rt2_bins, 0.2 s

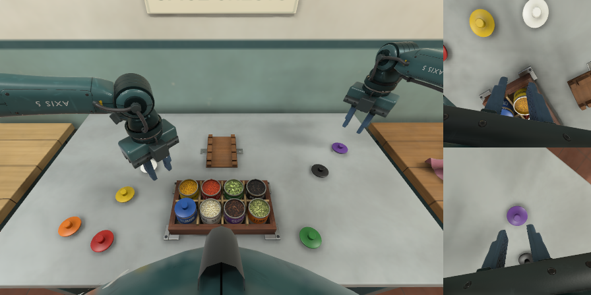R 586 -406 104, 0 0 -100, -70 -71 0, 32. L 417 152 104, 0 0 -100, 71 -71 0, 32. Base. Head 0 46. Camera 110 0 501, 70 0 -72, 0 -100 0

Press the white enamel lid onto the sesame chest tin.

0 128 128 128 128 128 128 181 152 148 118 128 128 128 181 128 128 128 128 128
